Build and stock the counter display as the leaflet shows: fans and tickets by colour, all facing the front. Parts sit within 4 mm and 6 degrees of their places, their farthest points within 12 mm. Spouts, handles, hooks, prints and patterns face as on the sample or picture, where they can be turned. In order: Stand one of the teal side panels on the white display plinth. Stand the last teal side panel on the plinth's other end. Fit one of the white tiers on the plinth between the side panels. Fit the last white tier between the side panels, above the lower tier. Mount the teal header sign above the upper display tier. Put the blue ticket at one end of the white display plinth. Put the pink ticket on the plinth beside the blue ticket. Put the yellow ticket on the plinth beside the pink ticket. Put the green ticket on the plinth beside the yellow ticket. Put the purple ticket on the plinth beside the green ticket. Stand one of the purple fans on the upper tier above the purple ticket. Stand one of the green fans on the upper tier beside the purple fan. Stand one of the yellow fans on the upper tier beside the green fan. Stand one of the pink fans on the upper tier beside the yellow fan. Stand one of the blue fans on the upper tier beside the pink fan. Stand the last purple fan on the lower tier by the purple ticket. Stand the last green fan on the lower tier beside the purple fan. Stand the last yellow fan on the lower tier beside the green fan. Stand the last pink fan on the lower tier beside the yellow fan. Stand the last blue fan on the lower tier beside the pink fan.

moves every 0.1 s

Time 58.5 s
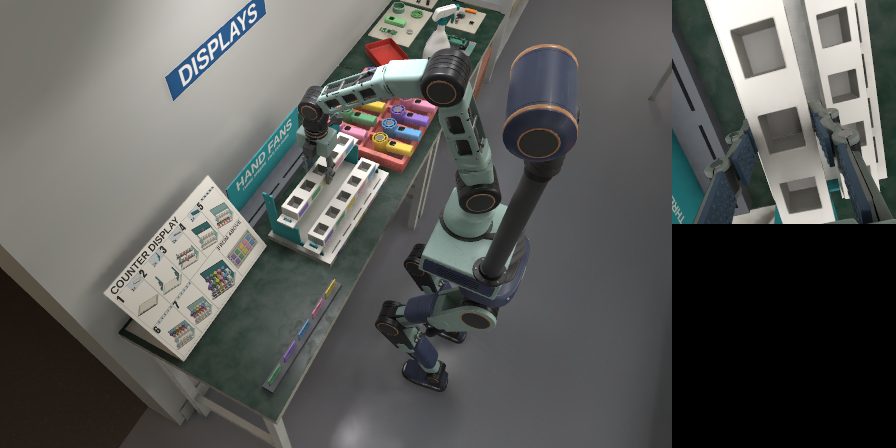C555 R488780496502600505588501452053e557667463

hold
hold
R501501501
R502502503502499499500
R502503504503500499500
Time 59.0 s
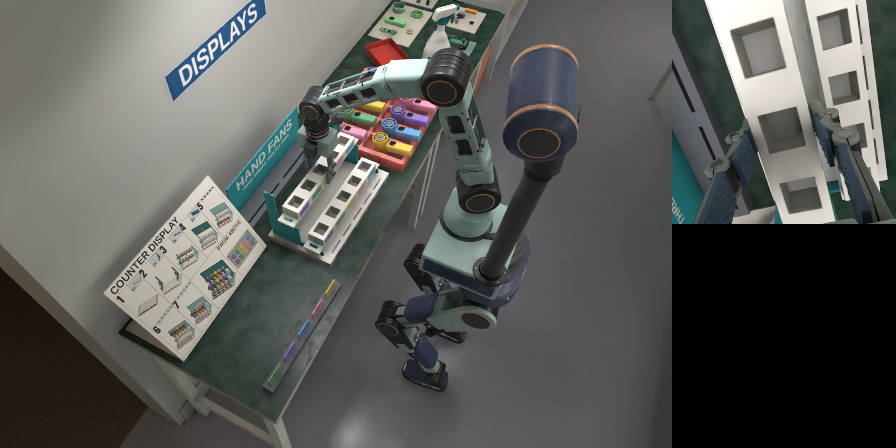C555 R488780497502600505588501452053e557667463

R502504504
R501505502
R501506501
R500508500
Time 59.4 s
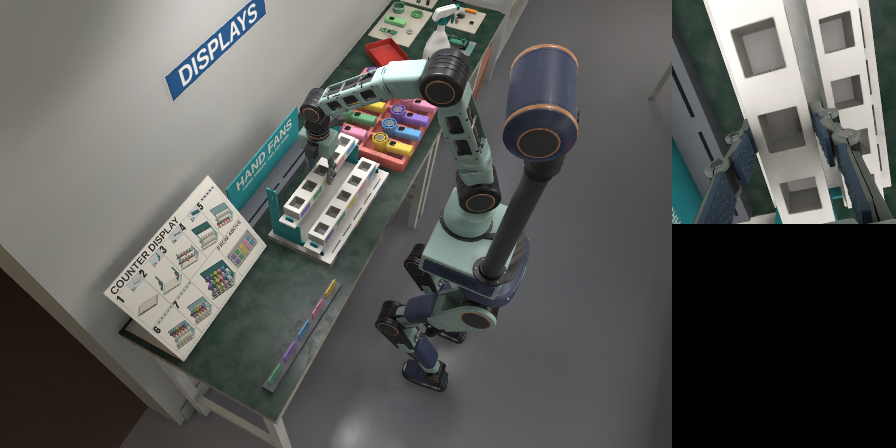C555 R489783497502600507588501452053e557668463

R500509500
R499510499
R500512500
R500513500
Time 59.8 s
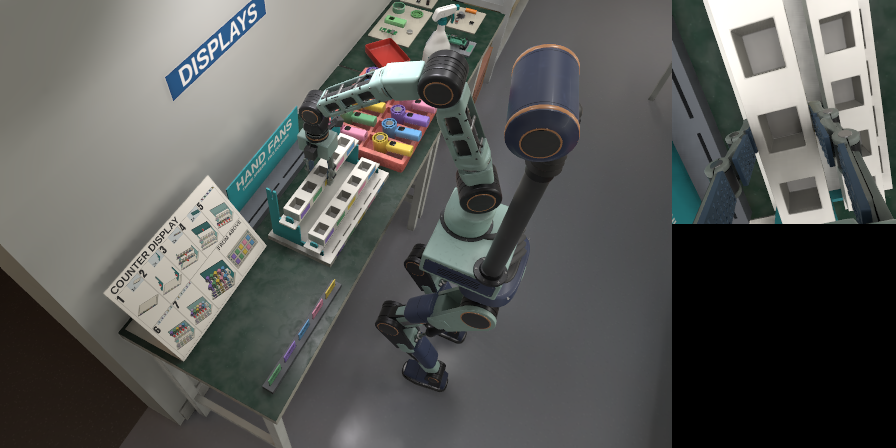C555 R489783497503600507588501452053e555668463

R500513500501500500500
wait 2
R501510500
R501506500
R501503500
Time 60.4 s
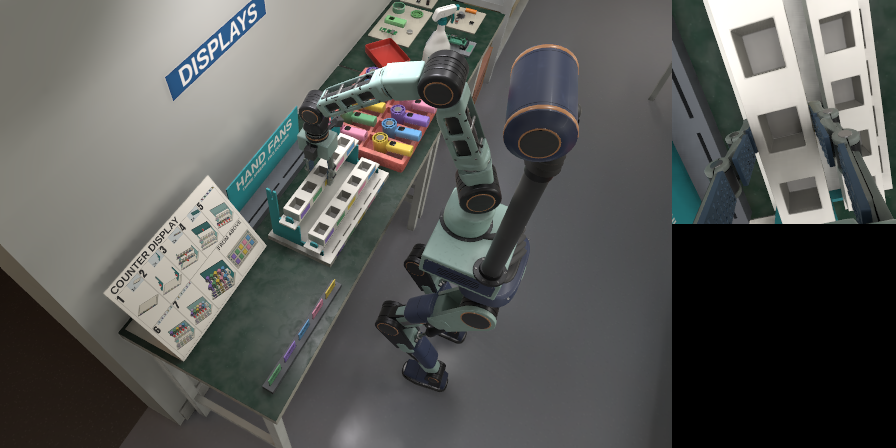C555 R489783497503600507588501452053e555668463

R500501500501500500514
R500500500
hold
hold
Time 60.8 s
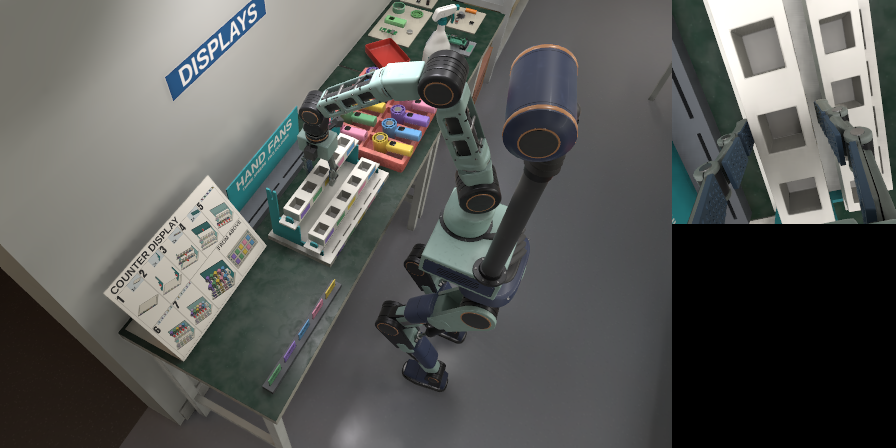C555 R489783497503600508588501452067e556668462

hold
hold
R500493500
R500486500
R501477500
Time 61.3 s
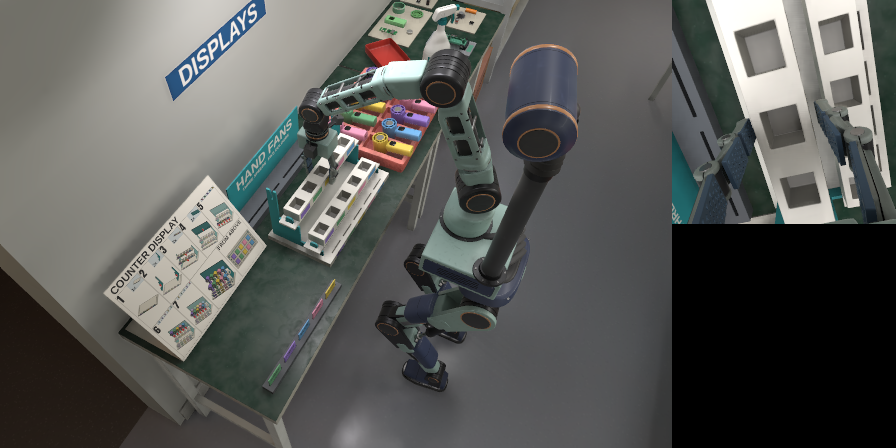C555 R489780497503600508588501452067e557667462

R499471501
R492468506499500500500
R484470513499500500469
R473478523498500500500
